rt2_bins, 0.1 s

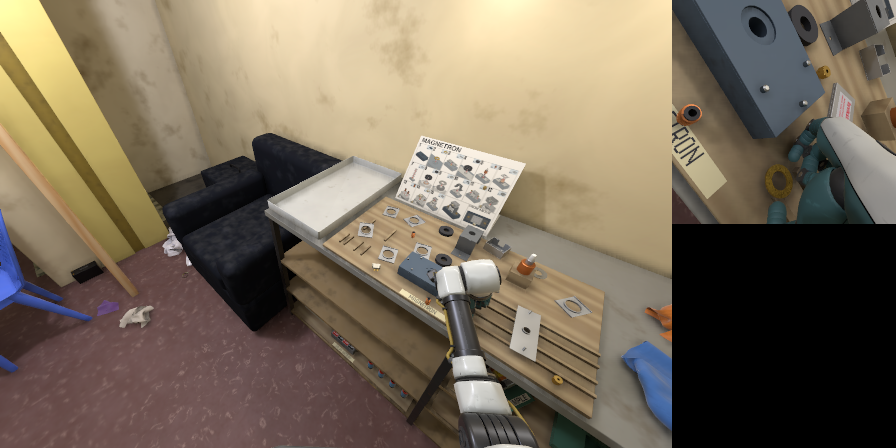R 493 -367 20, -32 -12 -94, 88 -40 -25, 28, tips 16 17 107, 16 76 108, 6 44 74, -10 40 66, -22 39 59. Base. Head 2 39. Camera 78 -1 696, 77 3 -64, 3 -100 0

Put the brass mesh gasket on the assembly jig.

0 128 128 128 128 128 128 182 128 128 128 128 128 128 128 128 128 128 128 128 128 128 128 128 128 128 128 128
